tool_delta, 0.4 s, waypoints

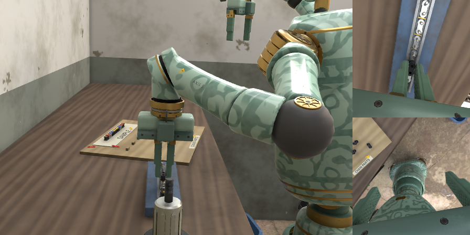R 212 33 1343, 0 100 0, 59 0 81, 110. L -13 299 766, -1 100 0, 100 1 3, 11. Camera 1205, 1 23 97, 100 -5 0

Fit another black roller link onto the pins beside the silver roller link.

L500501512500500500497
